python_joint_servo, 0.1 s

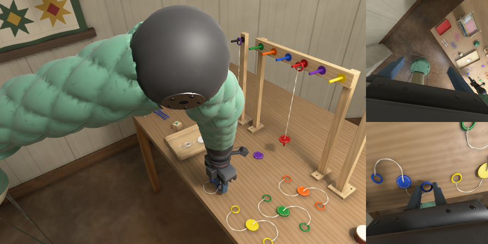R joints -8 114 -42 115 95 -36 53, 433 -721 39, 1 -1 -100, -62 -78 0, 29. L joints 124 21 -102 81 -59 96 -122, 806 -3 605, 0 0 -100, 0 -100 0, 110. Torso joints 713. Camera -134 -871 781, 72 33 -61, 34 -93 -10
right.servo_j([-0.132, 1.985, -0.730, 2.000, 1.660, -0.620, 0.929])
right.gripper.move(0.029)
left.servo_j([2.166, 0.371, -1.783, 1.407, -1.034, 1.674, -2.135])
left.gripper.move(0.110)
torso.move(0.713)

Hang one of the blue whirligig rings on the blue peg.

right.servo_j([-0.100, 2.056, -0.752, 2.060, 1.574, -0.558, 1.037])
right.gripper.move(0.019)
